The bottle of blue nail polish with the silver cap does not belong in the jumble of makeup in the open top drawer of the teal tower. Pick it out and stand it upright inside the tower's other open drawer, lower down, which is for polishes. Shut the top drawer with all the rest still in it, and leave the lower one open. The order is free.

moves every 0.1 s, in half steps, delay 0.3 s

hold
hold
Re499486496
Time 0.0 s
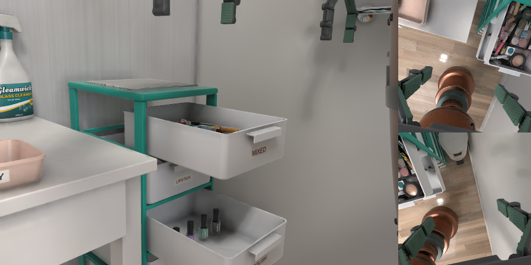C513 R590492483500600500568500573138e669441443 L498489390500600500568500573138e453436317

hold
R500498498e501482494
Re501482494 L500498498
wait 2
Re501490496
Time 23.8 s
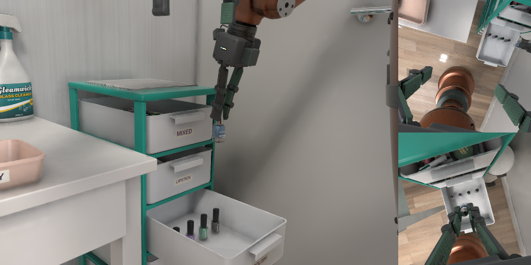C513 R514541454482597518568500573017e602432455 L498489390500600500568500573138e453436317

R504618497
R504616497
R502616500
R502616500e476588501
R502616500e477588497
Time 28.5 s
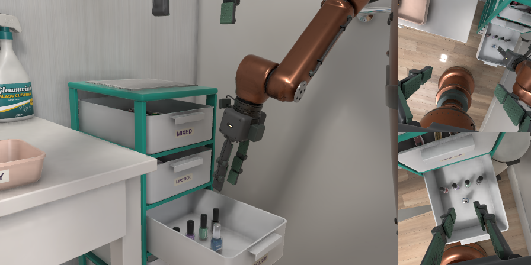C513 R518577449481597518568500573046e596455459 L498489390500600500568500573138e453436317

hold
hold
hold
hold
hold
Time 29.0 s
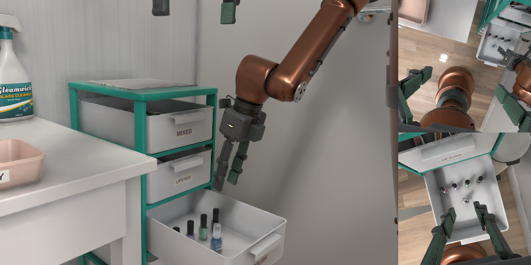C513 R518577449481597518568500573046e596455459 L498489390500600500568500573138e453436317

done
